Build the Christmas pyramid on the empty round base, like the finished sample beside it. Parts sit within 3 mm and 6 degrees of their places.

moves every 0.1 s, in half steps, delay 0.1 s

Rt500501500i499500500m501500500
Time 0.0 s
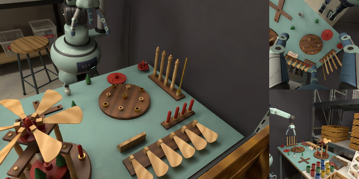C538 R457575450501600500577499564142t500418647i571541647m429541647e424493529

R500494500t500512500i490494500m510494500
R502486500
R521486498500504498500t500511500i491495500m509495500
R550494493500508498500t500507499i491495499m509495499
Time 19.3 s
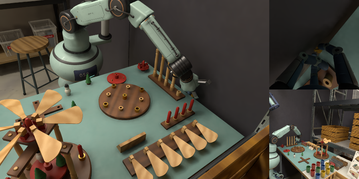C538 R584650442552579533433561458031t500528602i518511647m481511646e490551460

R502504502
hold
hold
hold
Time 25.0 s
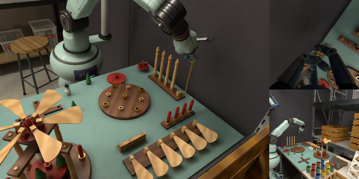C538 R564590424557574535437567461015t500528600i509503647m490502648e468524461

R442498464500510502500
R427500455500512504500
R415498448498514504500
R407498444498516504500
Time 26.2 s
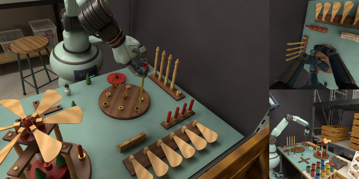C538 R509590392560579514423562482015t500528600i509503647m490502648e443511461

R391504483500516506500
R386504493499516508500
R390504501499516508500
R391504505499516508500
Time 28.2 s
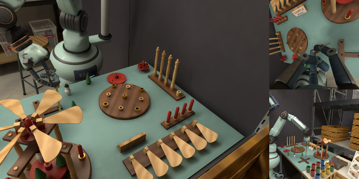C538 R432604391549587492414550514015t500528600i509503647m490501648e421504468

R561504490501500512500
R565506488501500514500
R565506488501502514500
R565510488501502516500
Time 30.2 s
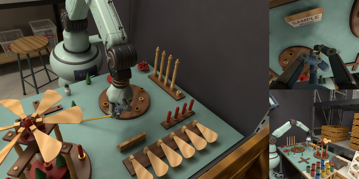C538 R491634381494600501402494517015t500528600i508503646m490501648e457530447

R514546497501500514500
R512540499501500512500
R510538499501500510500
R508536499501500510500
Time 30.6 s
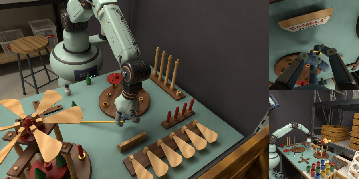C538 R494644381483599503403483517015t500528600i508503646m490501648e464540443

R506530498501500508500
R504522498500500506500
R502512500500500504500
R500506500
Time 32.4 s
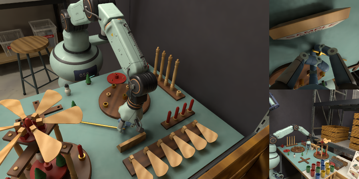C538 R496653380476597504404476517018t500527599i511504646m488502647e468549441

Rt500501502i505503500m495503500
Rt500501502i506503500m493504501
Ri504503500m497504500
Rt500499498i502503500m499504500
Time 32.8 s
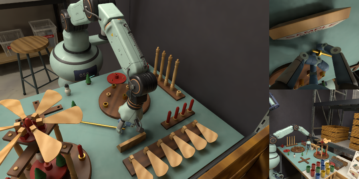C538 R496654381476597504404476517026t500528601i516507646m483505647e468549441

Rm501503499
hold
hold
hold
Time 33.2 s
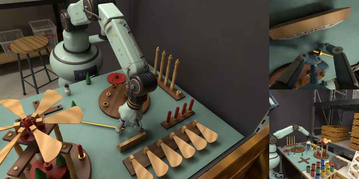C538 R496654380476597504404476517029t500527599i518510646m482509647e468549441

R502486498
R506472498t500501501
R506464500500500498500t500501502
R504464500500500496500t500501502m500501500
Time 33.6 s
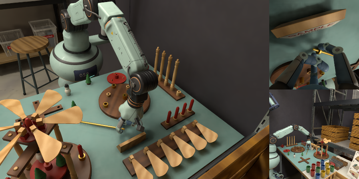C538 R496651380476597504404476517029t500527599i518510646m482510647e468548441

R492472503497500486500t500501503
R478484507496500476500
R467490508494500468500
R465494510494500464500
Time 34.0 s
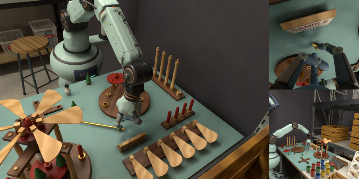C538 R495645381487599502402486517030t500528602i518510646m482510647e463539444

R465494510494502462500
R465496510494502464500
R463496510494500464500
R465496510494500464500
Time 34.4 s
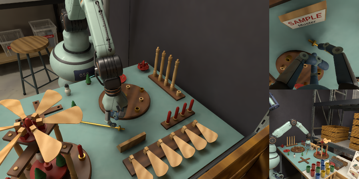C538 R488644383514599497403514518030t500529603i518510646m482510647e452527447

R465496510494502462500
R465498510494502464500
R465496508494500464500
R465496508494500462500
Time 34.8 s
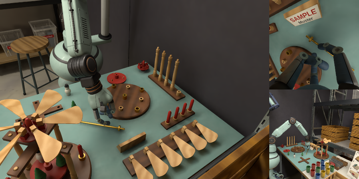C538 R481643384539592491410540518031t500529602i518510646m482510647e442522448

R470496506494500466500
R474498504494500470500
R480502505496500476500
R484506503497500482500
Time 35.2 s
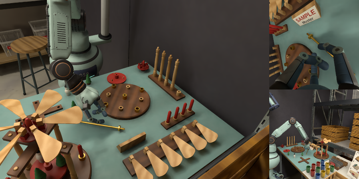C538 R474641386560579487423562516031t500529602i518510646m482510647e434522446

R490508501497500488500
R494512502499500492500
R496512502
R498508500
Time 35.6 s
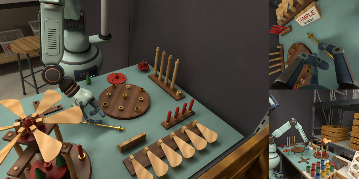C538 R472643386568572486430569515031t500529602i518510646m482510647e431525443

hold
hold
hold
R500508498500502500500
R500516496498504498500
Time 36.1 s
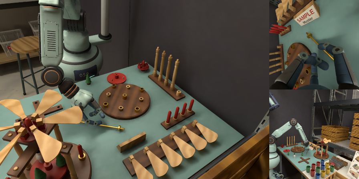C538 R472644386568572486430570515031t500529602i518510646m482510647e431525442

R500530496
R498538496
R500534498
R500524500
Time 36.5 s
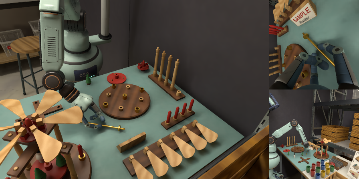C538 R472650385569571484431570516030t500529603i518510646m482510647e431529439

R500512500
Ri500501501
Ri500504502m499505501
Ri500506502m498508502
Ri500508502m498510502
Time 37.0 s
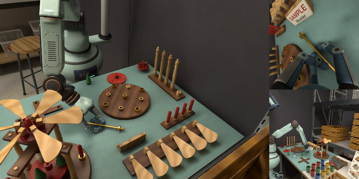C538 R471653385569571484431570516029t500529603i518508646m482508646e431531437

R500500500i501509503m498512503
R500498500i501510503m498513503
R500498500
hold
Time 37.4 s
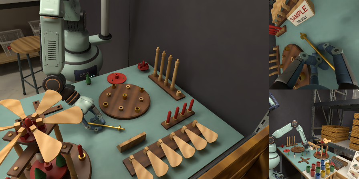C538 R472652385569571484431571516031t500529602i517512648m482512647e431531438

hold
hold
Ri498494498m504494499
Ri496490497m506491498
Ri494487495m505489498
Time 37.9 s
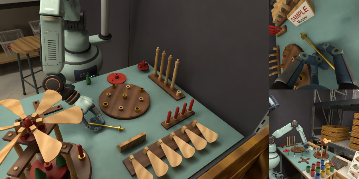C538 R472651385569571484431571516031t500529603i517513648m482513648e431531438

Ri497495498m504494498
Ri500502501m500501500
Ri502506502m499505501
hold
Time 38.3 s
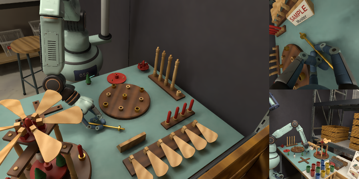C538 R472652385569571484431570516020t500529603i513503645m487504646e431531438

Rt500500499m498503501
Rt500499498
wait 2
R500504500
R500506500t500501501
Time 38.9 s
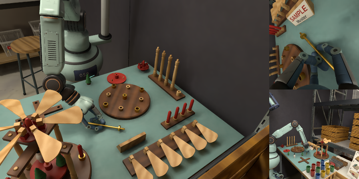C538 R472652385568571484431570516025t500528601i515508646m485509647e431531438

Rt500501502
R500504500
Rm500502500
Ri501501500m499503500
Ri501503501m499505501
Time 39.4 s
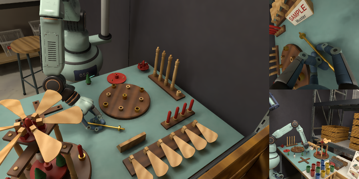C538 R472653385569571484431570516025t500529602i515507646m485507646e431531437

Ri501504502m499506501
Ri502505503m499508502
Ri502505503
Ri503506503m498508503
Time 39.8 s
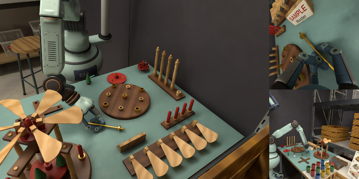C538 R472653385569571484431570516025t500529602i514508647m485509646e431531437

R500502500
hold
hold
hold
hold
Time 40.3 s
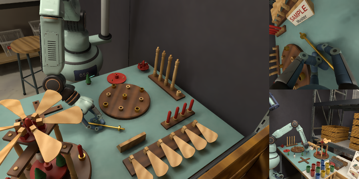C538 R472652385569571484431571516026t500529603i514509648m486510647e431531437

Ri495496500m504496500
Rm504495500
Ri496496500
hold
Ri498498500m502498500
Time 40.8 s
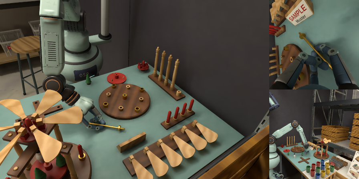C538 R472653385569571484431570516019t500529602i511505648m489506647e431531437

Ri497498500
Rm503498500
Rt500499499i497498500m503498500
Rm504497500
Rt500500499i496498499
Ri496498499
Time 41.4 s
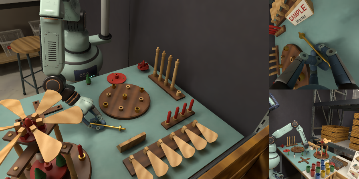C538 R472653385568571484431570516017t500528602i510504649m489504649e431531437

hold
Rt500499498i498503499m503502498
Ri500507499m503506498
Rt500499498i501510500m503509499
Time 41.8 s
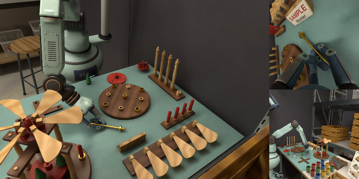C538 R472653385568571484431570516017t500528600i510503649m489503649e431531437

Ri500511500m504508498
Ri497508499m507505497
Ri494505497m509501496
Rt500500501i493504497m510496495
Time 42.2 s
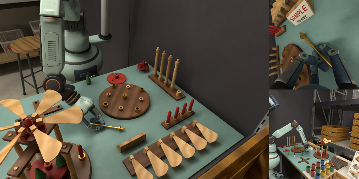C538 R472652385569571484431571515020t500527599i511508648m491509647e431531437

Rm509494496
R500502500t500501502i493503498m507492497
Rm505491497
Rt500500499m505491497
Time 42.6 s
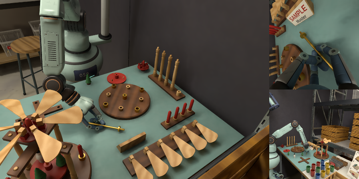C538 R472652385569571484431570516018t500528601i511508647m492505647e431531437

Rt500499498m507493496
Rm507499497
Ri495503498m506506499
Rm503509501
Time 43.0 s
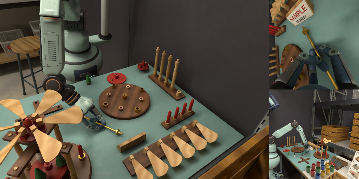C538 R472652385569571484431570516015t500527599i509509647m494497645e431531437

Rm500511501
Rt500501501i502508499m497508500
Ri503507499m496506500
Rt500501502i504506499m496505500
Ri505504500m495503500
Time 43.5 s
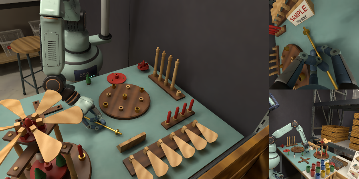C538 R472652385569571484431570515018t500528600i510512645m492502644e431531437

Rt500499499i509504502m494501500
Rt500499498i512505504m491499500
Rt500499498i513504504m491502502
Ri510504504m495502502
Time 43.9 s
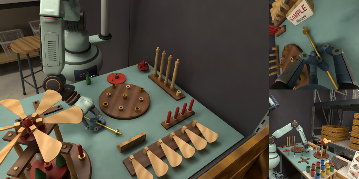C538 R472652385569571484431570516024t500527599i514512644m486504645e431531437

Ri506504503m499502502
Ri500505503
Rt500500501i496506501
Rt500501502i493507501
Rt500501502i493507501
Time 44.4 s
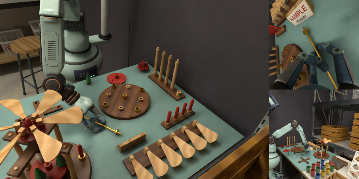C538 R471652385568571484431570516028t500527599i517511646m481505647e431531437

Rt500501502i493507501
R500494502t500501502i497509501
R500484502i501511502
R500466500t500500501i507509502
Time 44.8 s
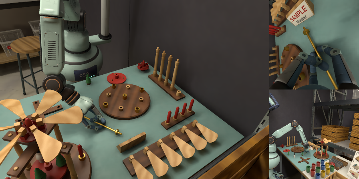C538 R472652385568571484431570515027t500528601i510513647m481505647e431531438

R500452500i508499501m500501500
R500456500i506493499m500503500
R500470500i503491499m500504500
R500486500i501493499
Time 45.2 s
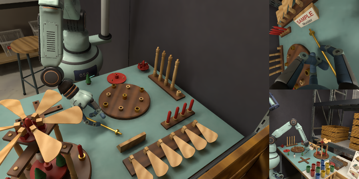C538 R472643385568571484431570516032t500528602i517518648m482506647e431525442

Rm500502500
Rm500502500
hold
Rt500491517i499499500m502500500
R500500500494494504500t500455542i503501500m498502500
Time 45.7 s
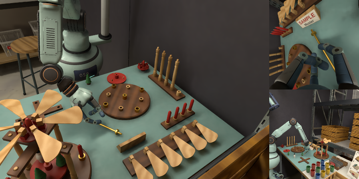C538 R472641385569571484431570516031t500528602i518511647m482510647e430524443

R500498500485484509500t500452540
R502498500471466516500t500464525
R502498500459448521500t500481508m498501500
R500496500450438525500t500493502
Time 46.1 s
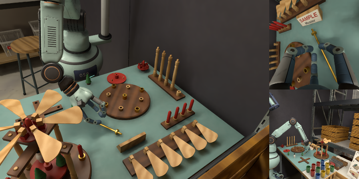C538 R472641385566574485425566498025t500485644i520512647m480512647e431523444

R500496502448430529500
R502496502448426529500t500497501
R502496500450424529500
R502496500452422527500
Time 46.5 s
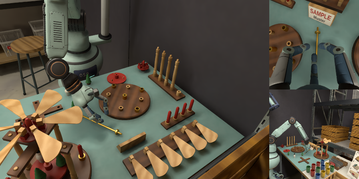C538 R472641386557581487431539440031t500478646i521512647m479512647e434521447

R502496502454420527500
R500498502458418527500
R500498502462418526500
R500498500462418526500
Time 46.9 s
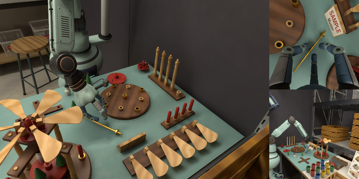C538 R472640386547588489476501403032t500476647i521512647m479512647e436519449

R502498500464416526500
R502500502468414524500
R500502500471414522500
R502502500475414522500
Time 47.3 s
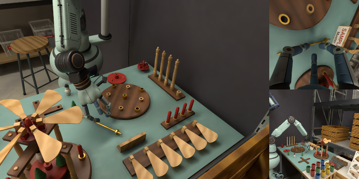C538 R472640386536593492540477411032t500476647i521512647m479512647e439518451

R502502502477412523500
R502504500479410523500
R500506500483410521500
R500506500485410521500
